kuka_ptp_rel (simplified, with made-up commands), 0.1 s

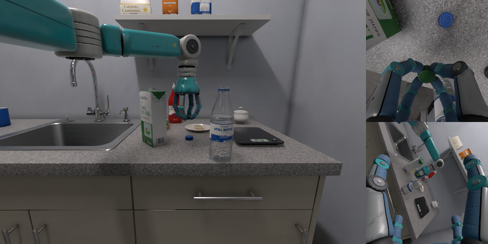R joints 37 28 -1 138 88 -67 72, 332 -70 321, 15 99 -7, 96 -13 26, 126, tips 0 -73 123, 72 0 123, 0 72 123, -72 0 123. L joints 75 68 -67 71 -86 91 41, 540 443 109, 0 0 -100, 93 38 0, 20, tips 0 16 122, 16 0 122, 0 -18 122, -17 0 121. Torso joints 473. Camera 143 66 210, 69 69 -22, 71 -71 0

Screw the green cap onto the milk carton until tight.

L: PTP_REL {A1 1.55, A2 0.58, A3 0.19, A4 -0.19, A5 0.24, A6 1.59, A7 10.85}
L: GRIP(5.2)
